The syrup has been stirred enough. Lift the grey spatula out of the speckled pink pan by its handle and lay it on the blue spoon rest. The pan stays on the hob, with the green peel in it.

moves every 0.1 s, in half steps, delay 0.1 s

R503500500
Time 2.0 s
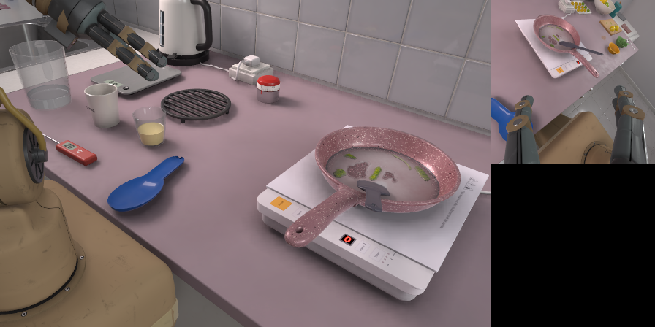C533 R472544368577563489522459412106t500437622i510562623m490562623e443492325

R511502497497498503500t500506500i500494500m500494500
R524508496493498504500t500512500i500489500m500489500
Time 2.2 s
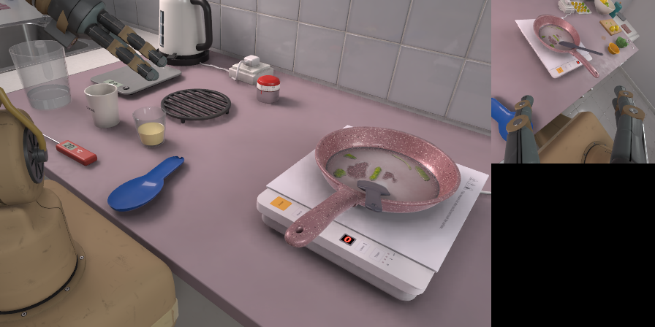C533 R472544368577563489522458412106t500437622i510562623m490562623e443492325

R537512492487496507500t500511500i500489500m500489500
R545514489482494510500t500509499i500490499m500490499
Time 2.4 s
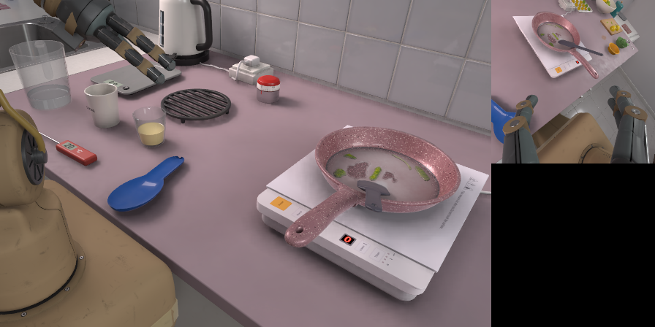C533 R475545367576564488524456414094t500445623i510554624m490554624e443492325

R551514489477492511500t500507499i500490499m500490499
R552514490476490513500t500506500i500489500m500489500
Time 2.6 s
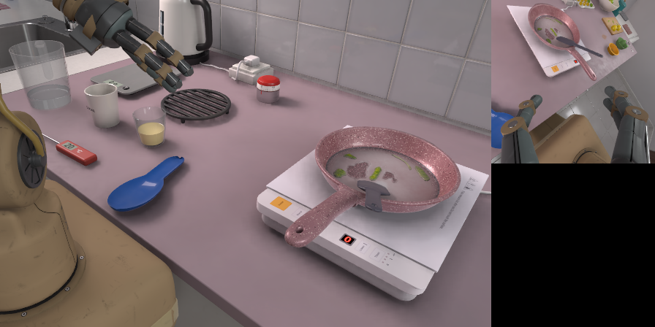C533 R480547366573566485528450418083t500450622i510548623m490548623e444492324

R554514492474490514500t500506500i500488500m500488500
R554512492474490514500t500506500i500488500m500488500
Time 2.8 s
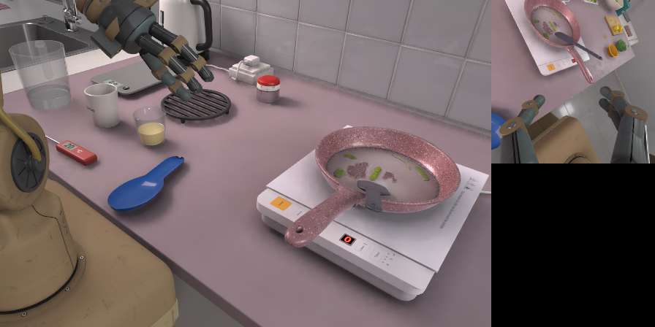C533 R486548365570569481534444424073t500454622i510541623m490541623e444492325

R552512493474490514500t500507500i500488500m500488500
R551512492476490515500t500508500i500488500m500488500
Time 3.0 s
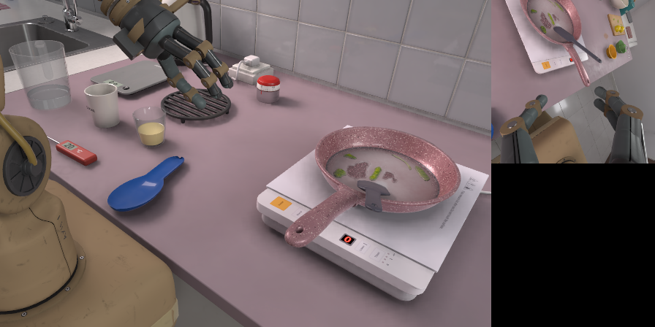C533 R492550364567570476540439431062t500458622i510534623m490534623e444492327

R552512493477490514500t500509500i500495500m500495500
R552512493476492513500t500509500i500495500m500495500
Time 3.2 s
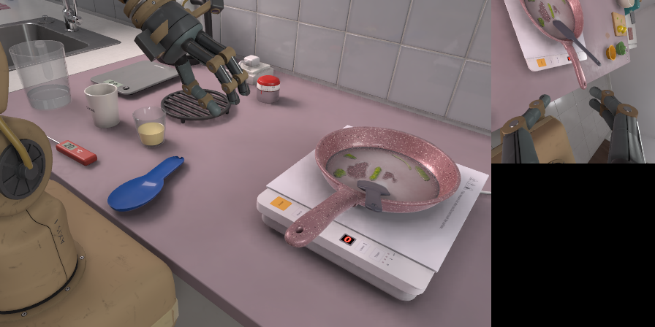C533 R497551363564572472546436439051t500462622i510527623m490527623e446492330

R552512493476492513500t500509500
R552512493474490514500t500503499i500496499m500496499
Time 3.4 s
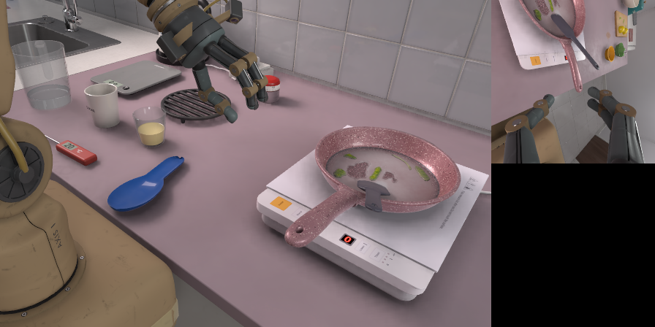C533 R502553362561572467551433446044t500468622i510526623m490526623e448493334

R552512493474490514500t500514497i500488497m500488497
R554514492477490514500t500504500i500499500m500499500
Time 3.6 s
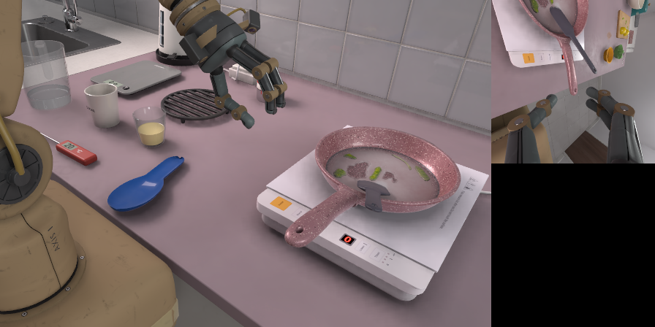C533 R508554361558572462556431455038t500471622i510523623m490523623e451494337

R555516490477490514500t500510498i500494499m500494499
R555516490477490514500t500498501i500505501m500505501
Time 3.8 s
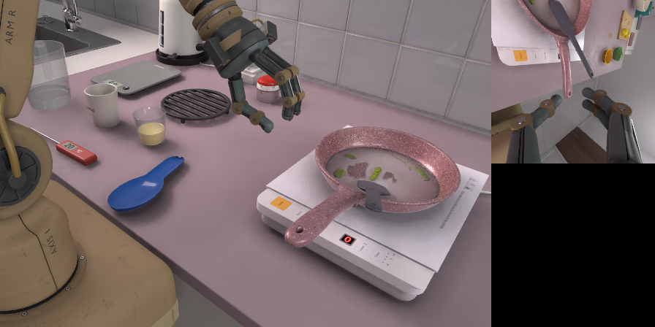C533 R514556360555572458562431463028t500477621i510520622m490520622e455496341

R554516489477490514500i500504501m500504501
R552518488476490515500
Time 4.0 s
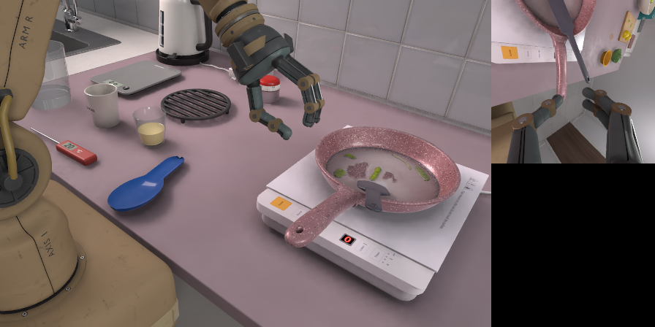C533 R520557359553571453567431472028t500478621i510520622m490520622e459498344

R551522483476490515500
R547524482477490514500
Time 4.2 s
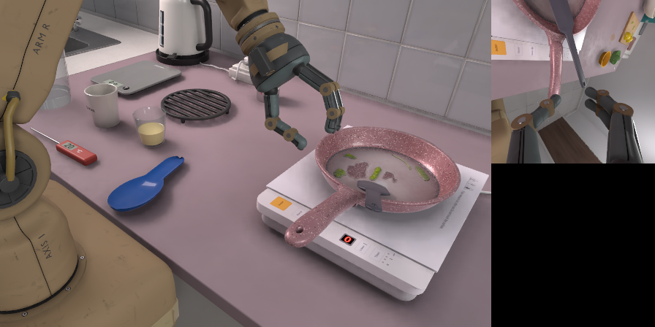C533 R525560357550569448572433481033t500476622i510523623m490523623e464501347

R540522480477492514500
R534522480479492513500
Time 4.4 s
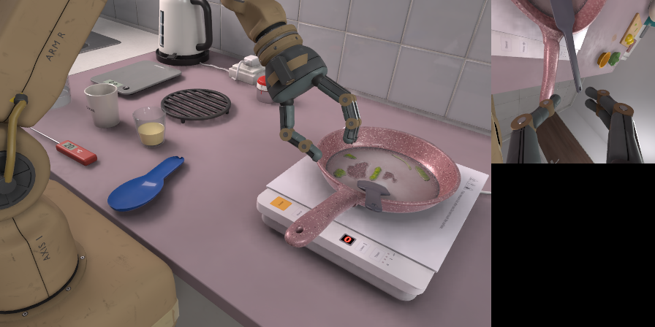C533 R530562355548567444576436489033t500476622i510523623m490523623e468505350

R526520483483492511500
R517514486489494508500
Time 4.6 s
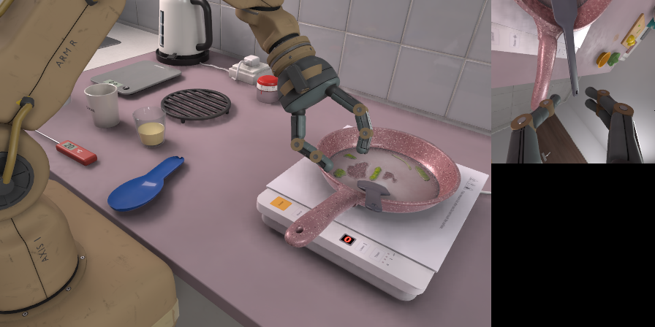C533 R533565353546565440580440496033t500476622i510523623m490523623e472508351

R510508490493496504500
hold
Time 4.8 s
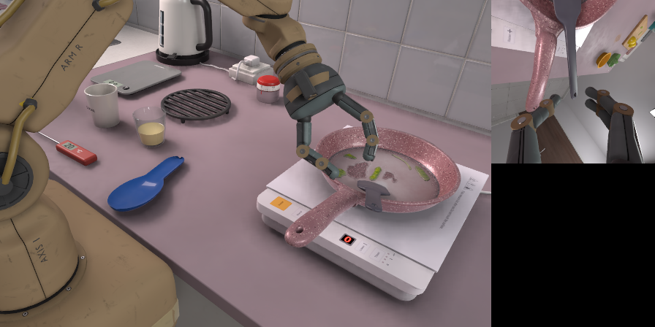C533 R535566352546564438581442500033t500476622i510523623m490523623e473509352

hold
R501500499
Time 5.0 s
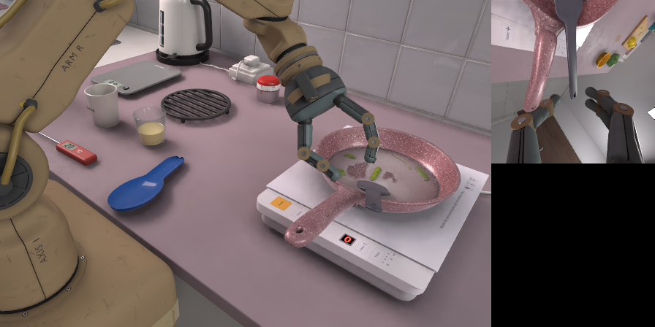C533 R535566351546564438581442501033t500476622i510523623m490523623e474510352

R506506494
R510510487
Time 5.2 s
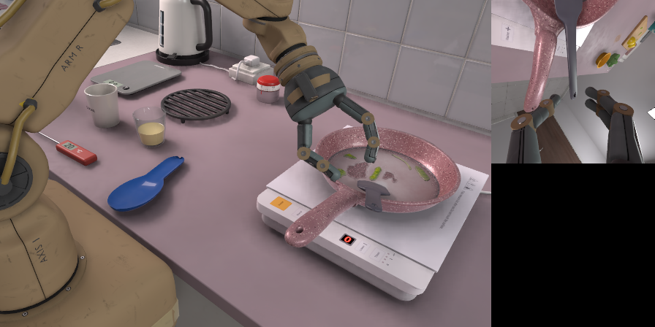C533 R535566351546564438581442501033t500476622i510523623m490523623e474510352

R516516482500500503500
R520520477
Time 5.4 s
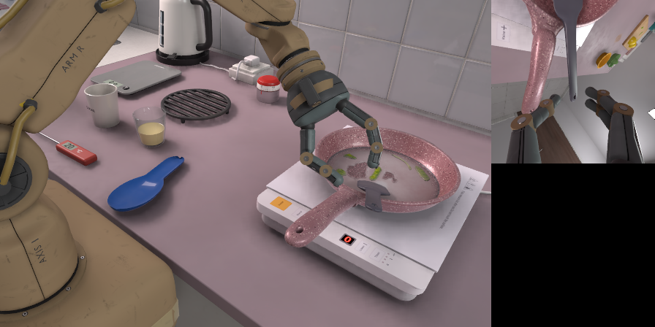C533 R536568350546564438582442501033t500476622i510523623m490523623e474510352

R520522475
R520524475t500502500i500497500m500497500
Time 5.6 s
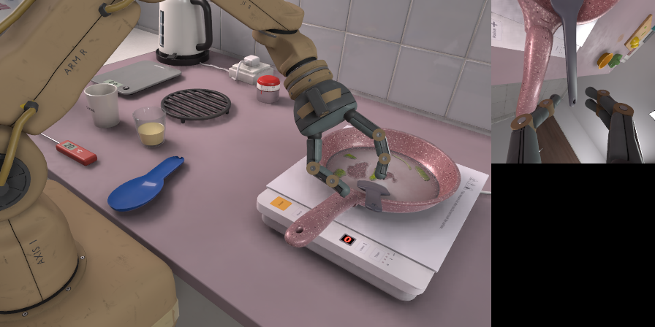C533 R538570347545564438582443501033t500476622i510523623m490523623e476511351

R516520479t500508500i500492500m500492500
R510514487t500511500i500488500m500488500
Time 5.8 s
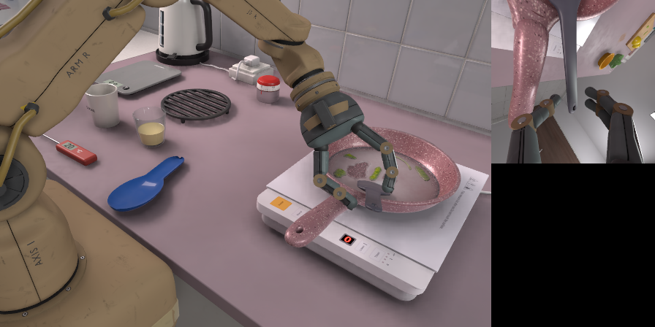C533 R540573344545564438582443501031t500477622i510522623m490522623e478512350

R506508494t500511500i500489500m500489500
R503502497t500507498i500494498m500494498
